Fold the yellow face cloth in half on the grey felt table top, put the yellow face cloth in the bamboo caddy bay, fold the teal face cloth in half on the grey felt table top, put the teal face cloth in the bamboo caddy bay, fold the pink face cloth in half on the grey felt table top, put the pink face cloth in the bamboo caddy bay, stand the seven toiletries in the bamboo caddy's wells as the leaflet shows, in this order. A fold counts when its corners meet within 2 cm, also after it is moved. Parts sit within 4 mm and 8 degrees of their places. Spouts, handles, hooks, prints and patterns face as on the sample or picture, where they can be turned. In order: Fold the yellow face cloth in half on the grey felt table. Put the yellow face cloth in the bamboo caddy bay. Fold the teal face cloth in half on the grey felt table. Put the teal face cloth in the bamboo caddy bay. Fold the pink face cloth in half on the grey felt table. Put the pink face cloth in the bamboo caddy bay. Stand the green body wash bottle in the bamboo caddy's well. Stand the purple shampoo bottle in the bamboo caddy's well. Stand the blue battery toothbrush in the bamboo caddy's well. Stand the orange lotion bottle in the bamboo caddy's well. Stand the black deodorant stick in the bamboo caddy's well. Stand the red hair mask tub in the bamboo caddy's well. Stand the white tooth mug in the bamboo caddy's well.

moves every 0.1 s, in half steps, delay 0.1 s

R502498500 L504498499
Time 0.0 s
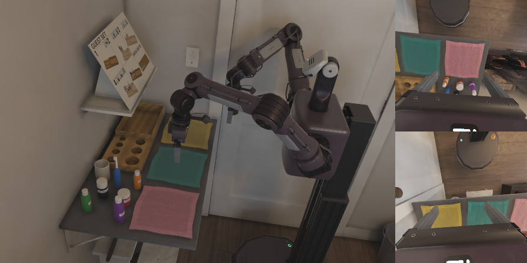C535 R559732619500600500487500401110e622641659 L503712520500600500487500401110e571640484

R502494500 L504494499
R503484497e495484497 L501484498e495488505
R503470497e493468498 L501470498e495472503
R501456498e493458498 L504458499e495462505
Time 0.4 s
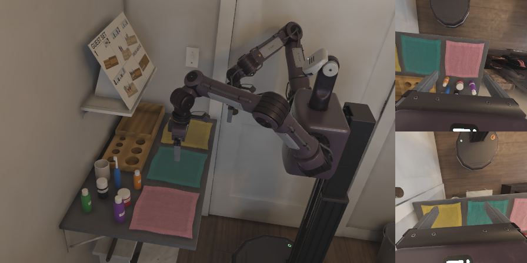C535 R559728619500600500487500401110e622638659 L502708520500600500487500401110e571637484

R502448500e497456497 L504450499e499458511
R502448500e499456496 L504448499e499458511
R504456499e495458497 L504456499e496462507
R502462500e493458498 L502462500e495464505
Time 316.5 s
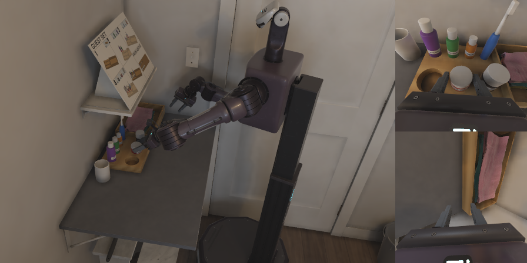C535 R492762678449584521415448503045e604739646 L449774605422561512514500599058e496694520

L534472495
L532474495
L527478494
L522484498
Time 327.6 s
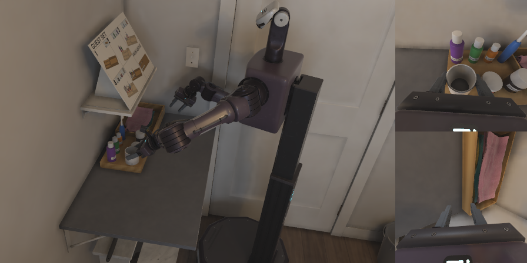C535 R492762678449584521415448503045e604740646 L444771585423562517522500598063e499684504

hold
L502502500
hold
hold
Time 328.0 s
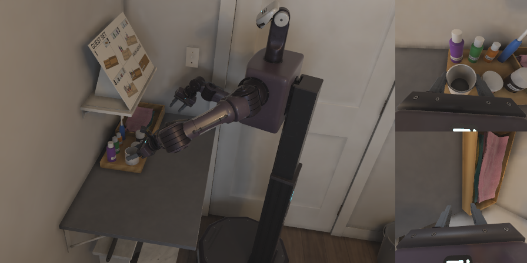C535 R492762678449584521415447503045e604740646 L444771585423561517522500598063e499684504

hold
L502498500
hold
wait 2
L502498502500500500510
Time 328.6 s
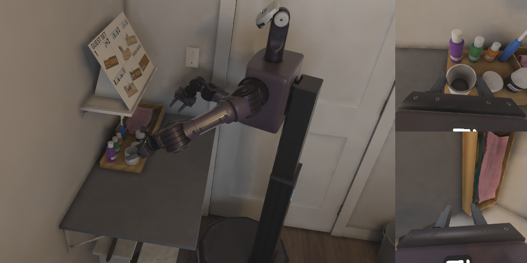C535 R492762678449584521415448503045e604740646 L444771585423562517522500598063e499684504

L502500502500500500508
hold
hold
hold
hold
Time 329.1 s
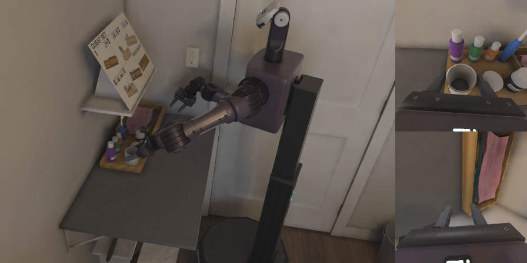C535 R492762678449584521415448503045e604740646 L444772585423562517522500598071e499684504

L506496499
L512492498
L520486496
L528478496
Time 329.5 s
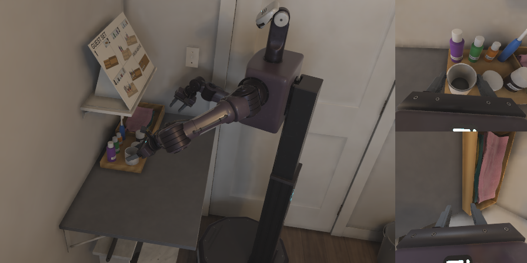C535 R492762678449584521415448503045e604740646 L445771585423562517522500598071e499683503

L536470495
L541464492
L543462491500500500508
L545462491
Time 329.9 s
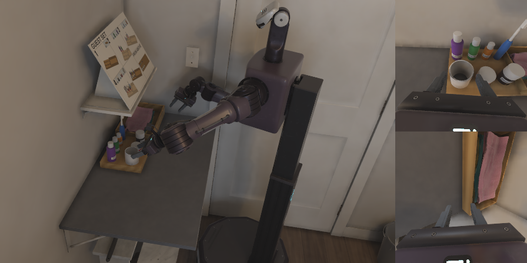C535 R492762678449584521415448503045e604740646 L453764583423562517522500598071e502680497

L545460491498500500517
L545460491
L545462493500500502509
L545462493
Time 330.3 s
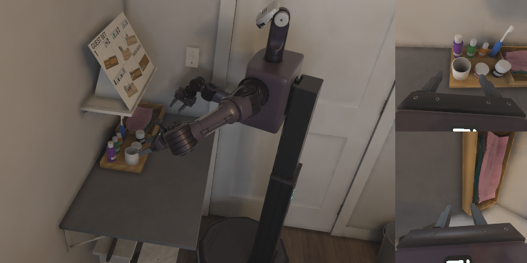C535 R492762678449584521415448503045e604740646 L463755581423562517522500598095e505677492

L541464492500500500505
L537468492
L531476494500500500503
L522482496
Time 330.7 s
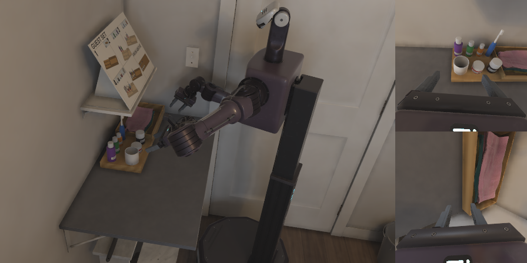C535 R492762678449584521415448503045e604740646 L471748579423562517522500598105e508675489

L514490497
L510496500
hold
hold
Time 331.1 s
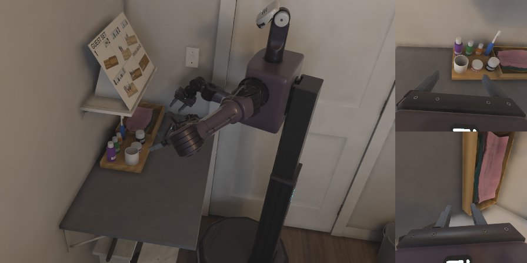C535 R492762678449584521415448503045e604740646 L473746579423562517522500598105e509674488

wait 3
L504502499
hold
L504500499
hold
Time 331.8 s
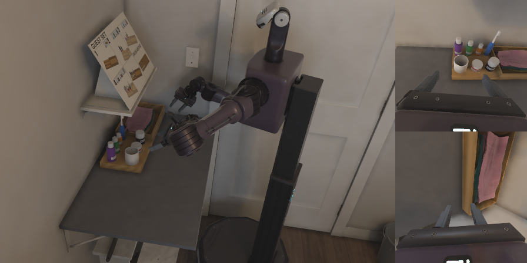C535 R492762678449584521415448503045e604740646 L473746579423562517522500598105e508674488

hold
hold
hold
hold
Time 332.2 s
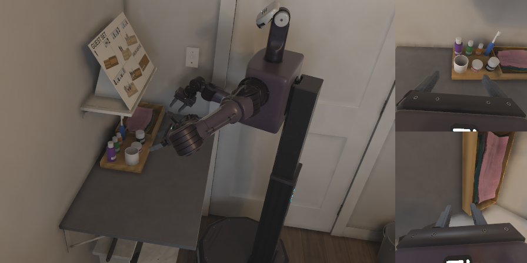C535 R492762678449584521415448503045e604740646 L473746579423562517522500598105e508674488

hold
hold
hold
hold
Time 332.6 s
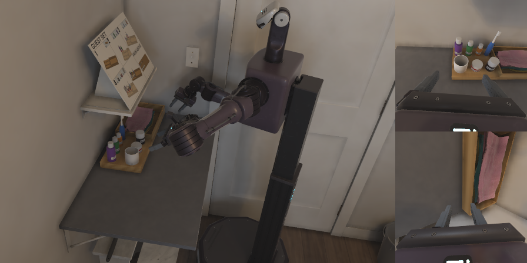C535 R492762678449584521415448503045e604740646 L473746579423562517522500598105e508674488

done
